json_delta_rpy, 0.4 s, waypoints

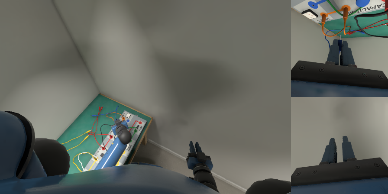R 283 -216 274, 87 0 -49, 0 100 0, 18. L 396 262 142, 59 50 -63, -61 79 5, 10. Base. Camera 101 11 919, 57 9 -82, 16 -99 0

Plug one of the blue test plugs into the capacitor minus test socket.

{"right": {"position": {"x": 0.2, "y": 0.0, "z": -0.4}}, "left": {"position": {"x": -19.7, "y": -33.1, "z": -56.4}, "rotation": {"roll": -2.1, "pitch": -1.5, "yaw": -3.5}, "grip": 0.00}, "base": {"forward": -0.7, "left": 0.1, "turn_left": 0.0}}
